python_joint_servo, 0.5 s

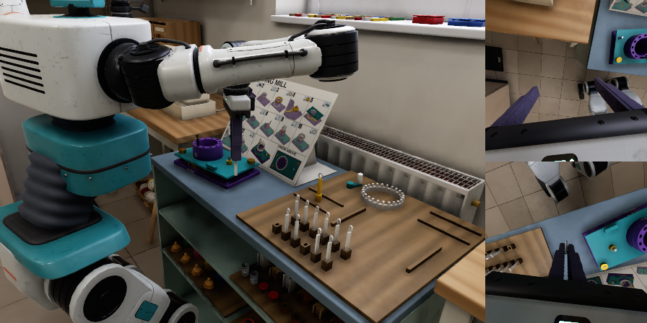R joints 104 54 -104 131 -86 83 -63, 336 -199 856, -1 -1 -100, 66 75 -1, 7. L joints -22 128 32 108 124 -83 34, 399 324 1007, 0 0 -100, 0 -100 0, 128. Torso joints 286. Base. Camera -358 -750 1236, 73 55 -41, 61 -79 1
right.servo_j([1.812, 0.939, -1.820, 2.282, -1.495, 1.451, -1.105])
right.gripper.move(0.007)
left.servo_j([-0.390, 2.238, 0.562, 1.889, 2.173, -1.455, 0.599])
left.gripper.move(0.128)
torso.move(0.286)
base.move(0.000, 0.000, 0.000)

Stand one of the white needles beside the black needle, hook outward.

right.servo_j([1.792, 0.479, -1.736, 1.948, -1.411, 1.436, -0.693])
right.gripper.move(0.000)
left.servo_j([-0.390, 2.237, 0.562, 1.888, 2.174, -1.455, 0.598])
